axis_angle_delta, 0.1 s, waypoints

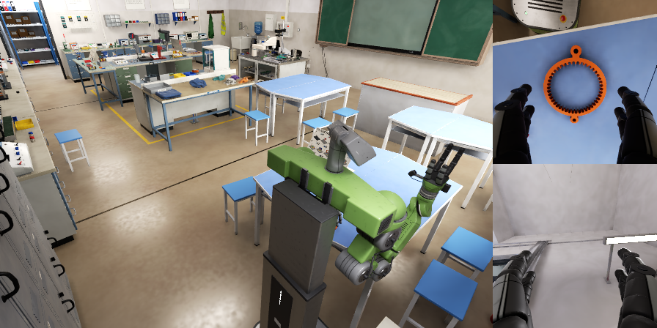R 325 -240 763, -9 -8 99, -99 -8 -9, 126, tips 18 -74 147, 18 74 147, -18 74 147, -18 -74 147. L 445 253 60, 0 0 -100, -11 99 0, 126, tips 18 74 147, 18 -74 147, -18 -74 146, -18 74 146. Base. Camera -732 -520 1233, 49 70 -51, 82 -57 0

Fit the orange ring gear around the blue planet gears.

right position: 0.1 -0.1 0.0; thumb: 0.0 0.0 0.0; index: 0.0 0.0 0.0; middle: 0.0 0.0 0.0; ring: 0.0 0.0 0.0
left position: 0.2 -0.1 -3.2; rotation: -0.98 -0.03 -0.19 0.1; thumb: 0.0 -0.1 0.0; index: 0.0 0.0 -0.1; middle: 0.0 0.0 0.0; ring: 0.0 0.0 0.0
base: 0.0 0.0 0.0
